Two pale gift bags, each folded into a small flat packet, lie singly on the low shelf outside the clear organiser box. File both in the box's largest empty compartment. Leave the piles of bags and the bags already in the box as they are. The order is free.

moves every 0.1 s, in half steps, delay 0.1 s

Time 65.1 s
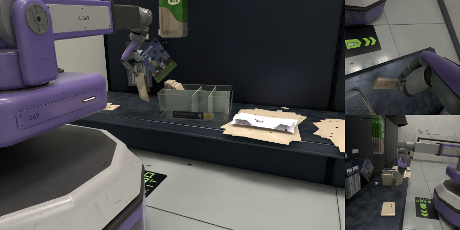C517 R460544549535593512407536491000t514537623i518553620m507533570r492529565l483531557e460487524

R509514489487472487500t502518493i502486495
R511516488485468486500t503516494i502487495
R511518488485468486500t503515494i502488495
hold
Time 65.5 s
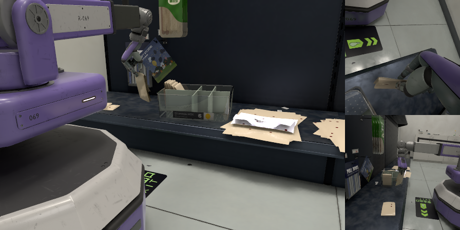C517 R461544548535593511408536488000t513538623i518553620m507533570r492529564l483531557e460487525

Rt504514495i501489496
R504514499493482492500
R502514499i501489496
R497514503t505512496
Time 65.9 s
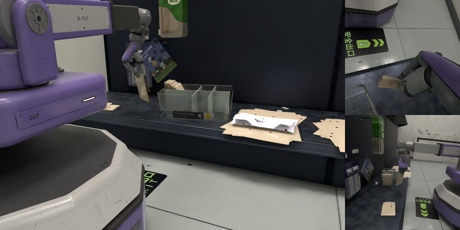C517 R462544547538592511411539478000t511540622i518554621m507533570r492529564l483531556e459487527

R493514504
R493516504
R495520504
R496524506
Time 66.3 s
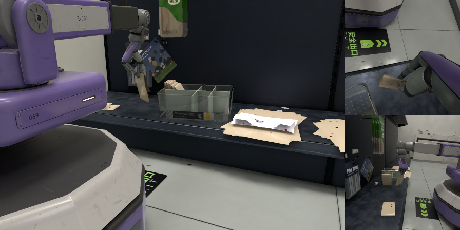C517 R462545546539591511412540475000t512539623i518553620m507533570r492529564l483531556e458488528

R498530507
R500534506t504513495
R502538506
R504532505
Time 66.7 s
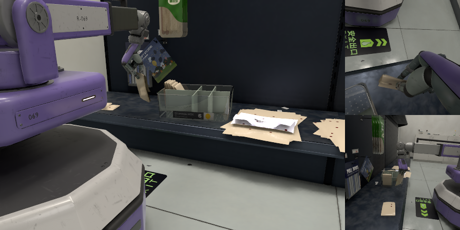C517 R462546547539591511412541475000t513537623i518552620m507533570r492528564l483531556e458490528

R503524503
hold
hold
R500494500
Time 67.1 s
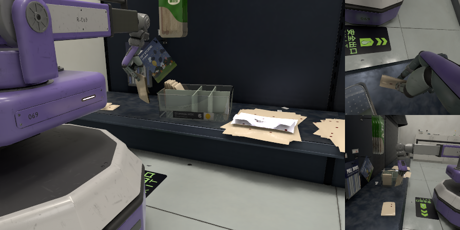C517 R462551548539591511412541474000t513536623i518551620m507532570r492528564l483531556e458493529

R499482498
R501480496
R501478496
R499486496
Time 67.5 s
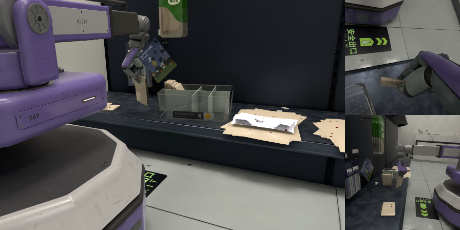C517 R462550548539591511412541474000t513536623i518551620m507532570r492528564l483531556e458492529

hold
hold
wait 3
R500494500
hold
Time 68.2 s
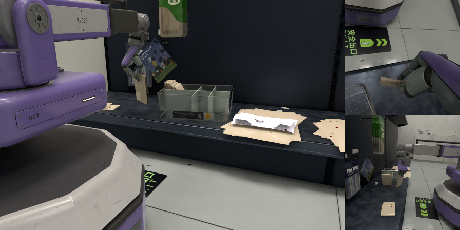C517 R462549547539591511412541474000t513536623i518551620m507532570r492528564l483531556e458491529

R502494499
hold
hold
hold
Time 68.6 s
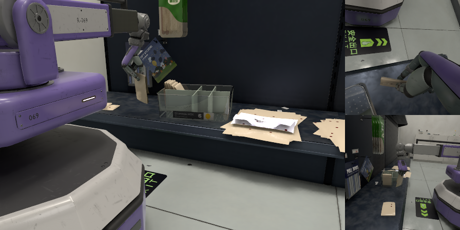C517 R462548547539591511412541474000t513536623i518551620m507532570r492528564l483531556e458491529

R500494500
R500490500
R500486500
R499480498501502502500
R502466495506514504500
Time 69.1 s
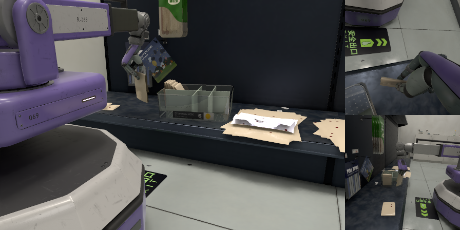C517 R462547547539591511412541474000t513536623i518551620m507532570r492528564l483531556e458490529

R506452492510526511500
R509446489515534514500
R511440488517538513500
R512436485518540511500
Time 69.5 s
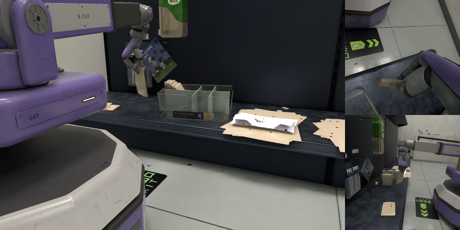C517 R463538546535593511407536492000t512536623i518551620m507532570r492529564l483531556e461485525

R509444489517540511500
R513444487516540509500
R514458491513540508500t504515495
R514466493511540507500
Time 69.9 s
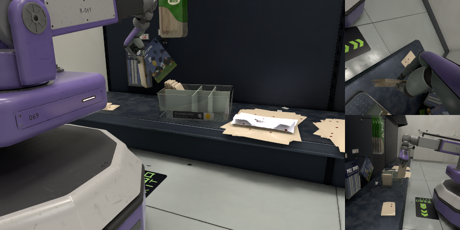C517 R464529544532594512406529519000t512537623i518551620m507533570r492529564l483531556e465476514

R520464491510544505500
R524468490506542504500
R524480496504542505500
R525486498500542506500
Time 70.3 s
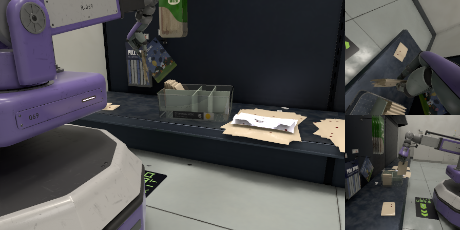C517 R467523543531595508414524546000t512537623i518551620m507533570r492529564l483531556e467472507

R528488497499544504500
R528492497498544505500
R529494498498544505500
R535496498496544508500
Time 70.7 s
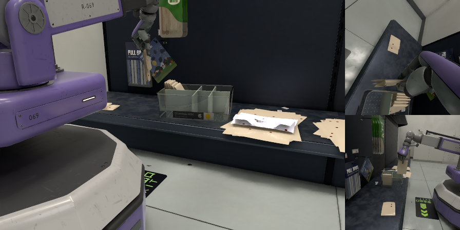C517 R471522543528596499429521568000t512538623i518552620m507533570r492529564l483531556e469471505

R541498496496544508500
R552500497496550508500
R563502498495562510500
R499498498501492497500
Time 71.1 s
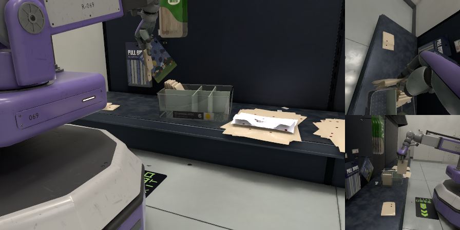C517 R473521542523597492443520579000t512540623i519554621m507533570r492529564l483531556e470471504

hold
hold
R498498501
R500498500501500502500
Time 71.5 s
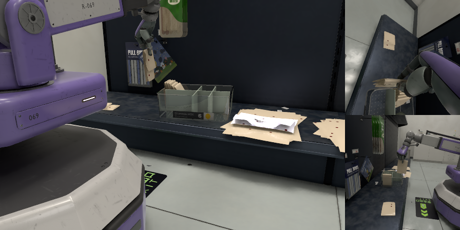C517 R473521542524597494438520576000t512538623i518553620m507533570r492529564l483531556e470471504

hold
R499498498
hold
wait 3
R510500499498514501500
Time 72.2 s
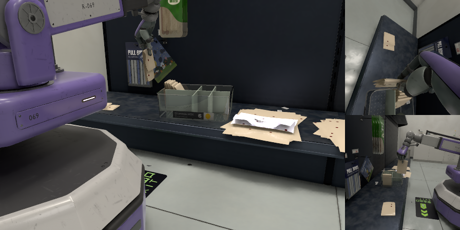C517 R473522542524597494438519576000t512538623i518553620m507533570r492529564l483531556e470471504

R519502500499526503500
R527504499499536504500
R534504499499542504500
R527502497501538504500
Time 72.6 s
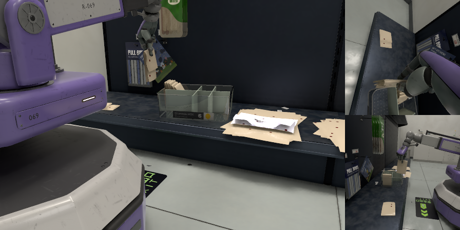C517 R476522542520597490451519585000t512538623i518553620m507533570r492529564l483531556e472472503

R527502497501538502500
R527504497501536504500
R527504499501536504500
R531504498501540504500
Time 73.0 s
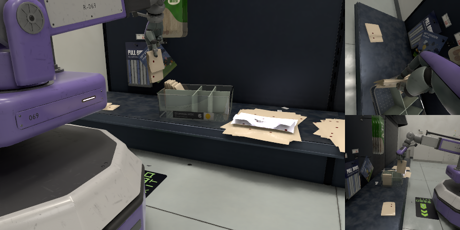C517 R480523542516598486468518593000t512538623i518553620m507533570r492529564l483531556e472472502

R527504497501536504500
R528502497501536504500
R528504497501536504500
R527502497503536503500
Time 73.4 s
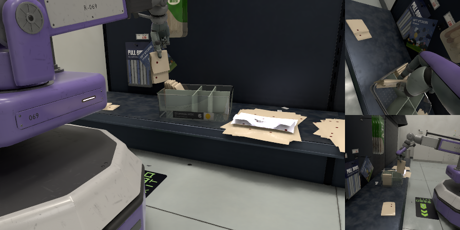C517 R485524542509598484493517598000t512538623i518553620m507533570r492529564l483531556e474473501

R525504498503536503500
R525502498503536503500
R527502497501536504500
R527502497503536501500
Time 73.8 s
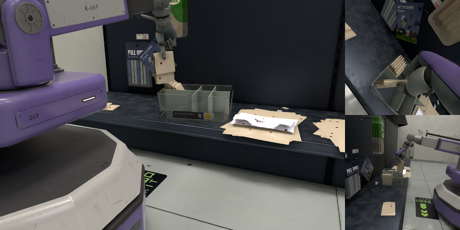C517 R490525541502599484516515598000t512538623i518553620m507533570r492529564l483531556e475474500

R527502497503536501500
R527502497503536501500
R527502497503536503500
R528504497505536502500
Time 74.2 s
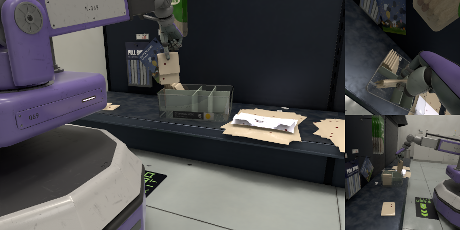C517 R495526541496599486541515590000t512538623i518552620m507533570r492529564l483531556e477475500

R526504495505536502500
R526508495503536501500
R522512497503534501500
R518518498503526501500
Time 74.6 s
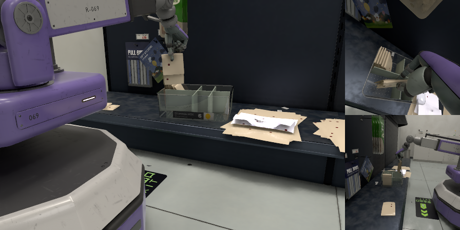C517 R499527540492599490558513580000t512538623i518552620m507533570r492529564l483531556e477476500

R516522497503522501500
R512526498502514499500
R506530498
R502528499
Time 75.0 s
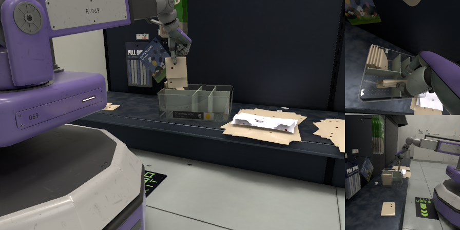C517 R502531540490599492570513570000t512538623i518552620m507533570r492529564l483531556e478480500

R499528498500500500500
R499528498
R499536498
R498532501
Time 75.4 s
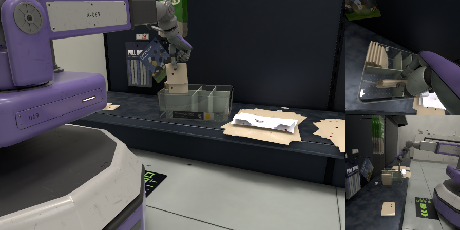C517 R503537540490599492571512570000t512538623i518552620m507533570r492529564l483531556e478486500

R500532500
R500528500
R499528498
R499532498
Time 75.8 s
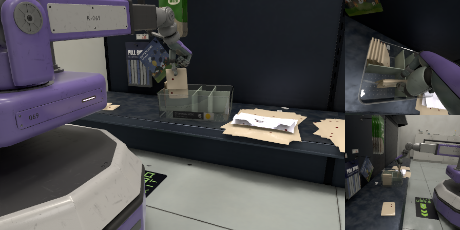C517 R503542540490599493570512570000t512538623i518552620m507533570r492529564l483531556e478490500

R499530498
R499530498
R499528498
R500528500
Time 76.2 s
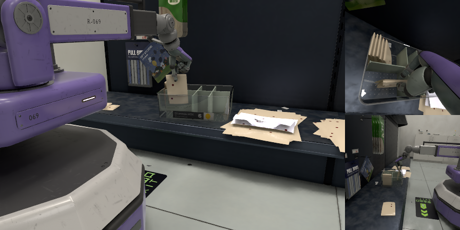C517 R502549540490599492570513570000t512538623i518552620m507533570r492529564l483531556e478495500

R500528500
R500528500
R500528500
R500528500
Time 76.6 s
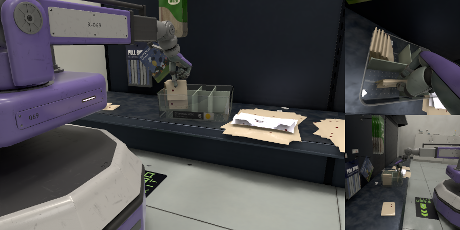C517 R502554540490599492570512570000t512538623i518552620m507533570r492529564l483531556e478499500

R499526498
R499520498
hold
hold
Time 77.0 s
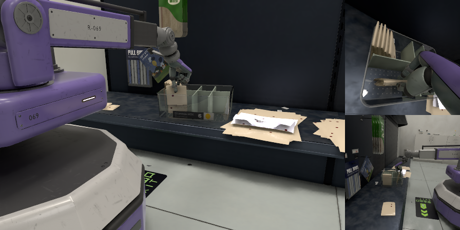C517 R502559540490599493570512570000t512538623i518552620m507533570r492529564l483531556e478504500

hold
hold
hold
R499498496t504512496i500492497m500500501r499500500l500500502
R497498492t504504497i499501500m500501507r499501505l500500506
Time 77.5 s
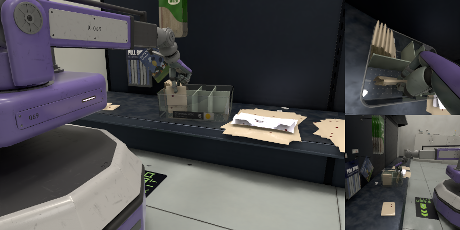C517 R502560540490599493570512570000t512538623i518552620m507533570r492529564l483531556e478504500

Rt504495499i498511502m499502512r499502512l500501512
R501496496t503492499i498514503m499503513l500501508
R502484499t502491500i498513502m499503510
R500470500t500495500i499505501r500501503l500500502
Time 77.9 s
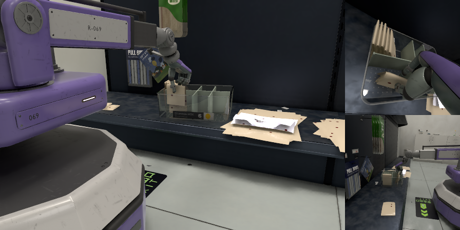C517 R502559539490599493570512570002t515532622i516564622m506535583r491530575l483531566e477504499

R500460500l500501505
R498456501i500499500
R494444502t500497500i500503500
R491430503t500493500i500506500
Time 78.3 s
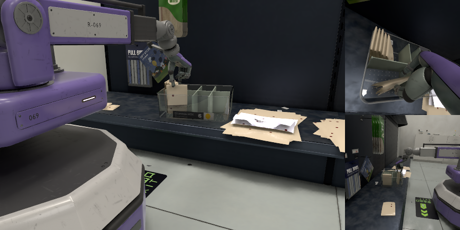C517 R502552539490599493570512570008t515529622i515567623m506536586r491531578l482532570e477499499

R487422505t500493500i500507500l500500501
R487424506
R491448505
hold
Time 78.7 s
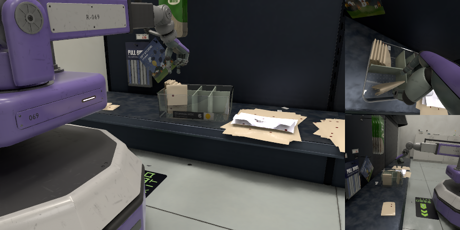C517 R500538540490599493570512570018t515522622i515573623m506536587r491531579l482532570e475487500

hold
hold
hold
hold
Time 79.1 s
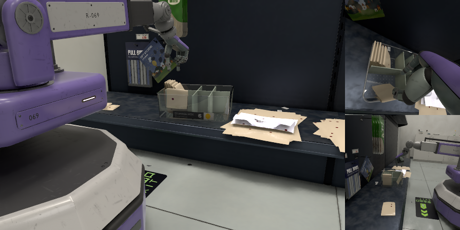C517 R500537541490599493570512570018t515521622i515574623m506536587r491531579l482532570e475485500

hold
R499500498
hold
hold
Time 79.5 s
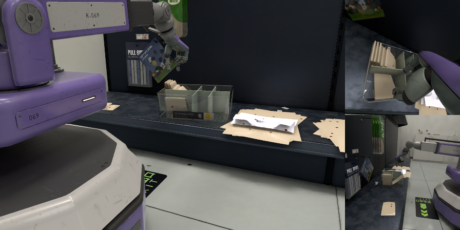C517 R499537541490599493570512570018t515521622i515574623m506536587r491531579l482532570e475485500

hold
hold
hold
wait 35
R481500507501486496500
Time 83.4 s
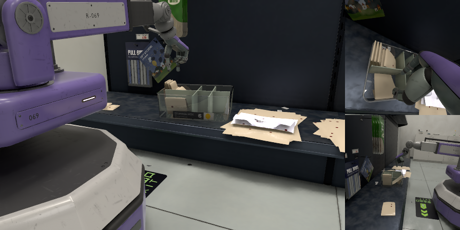C517 R499537541490599493570512570018t515521622i515574623m506536587r491531579l482532570e475485500

R465502514499470492500
R451502519501460489500
R451502519502460489500
R451502517502460489500
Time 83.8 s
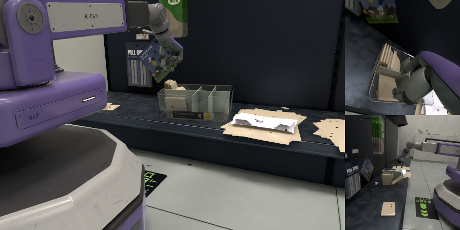C517 R493538543497600491557509582018t515521622i515574623m506536587r491531579l482532570e471486500

R451502517502458489500
R451500517505458490500
R449502518505458490500
R451504517508460491500
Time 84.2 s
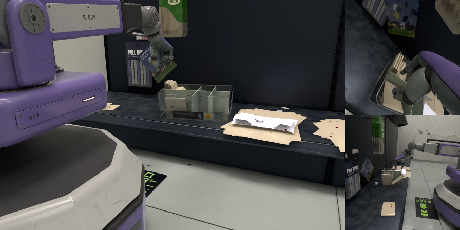C517 R483539547508600494530503595018t515521622i515574623m506536587r491531579l482532570e464488500

R451506517508460491500
R449506518510460492500
R448508520510460492500
R446510523511460494500
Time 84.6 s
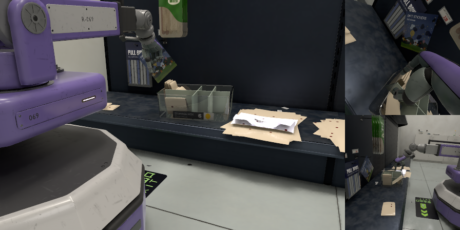C517 R475540551514599501507498600019t515521622i515574623m506536587r491531579l482532570e460490499

R447512525512460498500
R443516526515460499500
R444520528515460501500
R443522530516460503500
